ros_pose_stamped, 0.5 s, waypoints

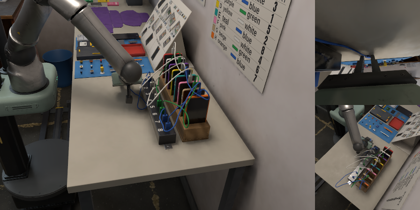R 443 -158 16, -2 77 -64, -100 -2 0, 19. Base. Camera 335 -1148 621, 20 78 -59, 97 -22 4
pose: {position: {x: 0.4432, y: -0.1580, z: 0.0158}, orientation: {x: -0.648, y: 0.633, z: 0.303, w: 0.295}}
gripper: {position: 0.0194}
base: {forward: 0.0000, left: 0.0000, turn_left: 0.000}

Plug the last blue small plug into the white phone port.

pose: {position: {x: 0.4421, y: -0.1526, z: 0.0144}, orientation: {x: -0.708, y: 0.566, z: 0.330, w: 0.264}}
gripper: {position: 0.0250}
base: {forward: 0.0000, left: -0.0003, turn_left: 0.000}
